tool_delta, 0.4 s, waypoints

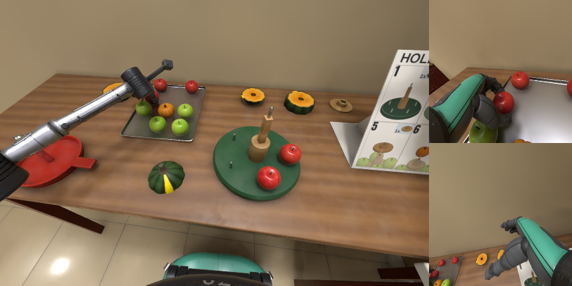R 381 -18 358, -69 62 38, 46 -2 89, 96, tips 15 -12 123, 21 106 124, 4 106 125, -13 107 122, -28 104 102. L -250 392 548, 4 93 37, 65 26 -71, 50, tips 15 -11 125, 24 -76 126, 7 -78 126, -10 -41 66, -21 -39 59. Base. Head 4 44. Camera 431, -1 78 62, 100 1 0

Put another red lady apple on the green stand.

R500500500 L500500500500500500482t501484498i499507499m499508498r500500496l500500497 B500500500
